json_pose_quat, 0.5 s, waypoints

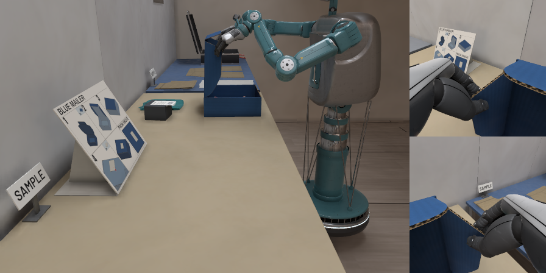R 634 -179 321, 52 31 -79, 54 -84 3, 0, tips 17 43 123, 21 55 125, 4 55 123. L 636 173 320, 53 -31 -79, -54 -84 -3, 0, tips 16 -42 123, 18 -55 125, 4 -54 124. Base. Camera 614 1848 503, 5 -94 -34, -100 -5 -2
{"right": {"position": [0.634, -0.179, 0.321], "rotation": [0.077, -0.907, -0.273, -0.312], "gripper": 0.000, "thumb": [0.017, 0.043, 0.123], "index": [0.021, 0.055, 0.125], "middle": [0.004, 0.055, 0.123]}, "left": {"position": [0.636, 0.173, 0.320], "rotation": [0.077, 0.907, -0.271, 0.314], "gripper": 0.000, "thumb": [0.016, -0.042, 0.123], "index": [0.018, -0.055, 0.125], "middle": [0.004, -0.054, 0.124]}, "base": [0.000, 0.000, 0.000]}

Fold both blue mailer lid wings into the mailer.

{"right": {"position": [0.629, -0.153, 0.317], "rotation": [0.061, -0.925, -0.205, -0.315], "thumb": [0.019, 0.058, 0.116], "index": [0.020, 0.042, 0.119], "middle": [0.004, 0.051, 0.122]}, "left": {"position": [0.631, 0.147, 0.318], "rotation": [0.057, 0.923, -0.209, 0.317], "thumb": [0.019, -0.060, 0.115], "index": [0.019, -0.038, 0.117], "middle": [0.005, -0.051, 0.122]}}
